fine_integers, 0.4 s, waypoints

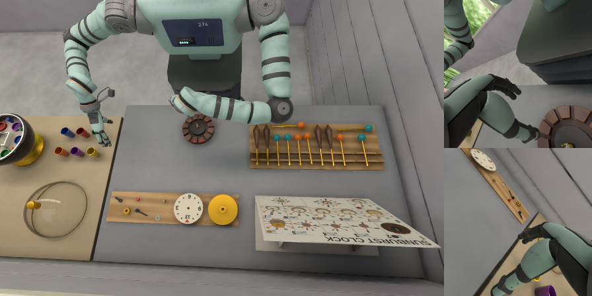R 380 -363 840, 0 -1 -100, 99 11 0, 81, tips 13 -10 103, 18 89 104, 3 90 105. L 286 -73 858, 0 0 -100, 64 77 0, 62, tips 12 -2 104, 20 -77 105, 5 -76 105. Base. Camera 731 146 1619, -35 -7 -93, -4 100 -6
37960,-36339,83981,20947,23388,-83,8060,1262,-1034,10330,1783,8898,10428,340,8963,10528,28564,-7314,85764,10700,29522,-70,6164,1233,-225,10437,1963,-7657,10500,548,-7641,10483,0,0,0

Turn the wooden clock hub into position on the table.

37957,-36344,83976,20945,23386,-89,8060,1258,-1031,10331,1785,8896,10429,337,8961,10529,30904,-3521,85367,11108,29425,70,6208,1241,-199,10434,1960,-7678,10498,545,-7662,10485,4,-10,-1
